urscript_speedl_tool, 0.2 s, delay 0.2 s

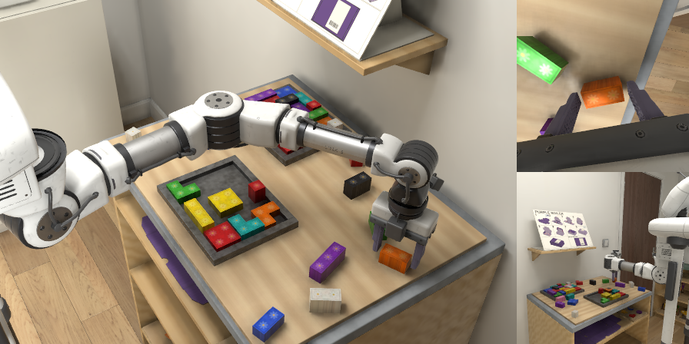R 267 908 813, 0 100 0, 83 0 -56, 69. Base. Camera 953, 0 65 76, 100 0 0

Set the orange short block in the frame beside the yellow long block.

speedl(in_tool([0.000, 0.000, 0.000, 0.00, 0.00, 0.00]), a=5)
rq_move(155)
set_base([0.000, 0.000, 0.00])
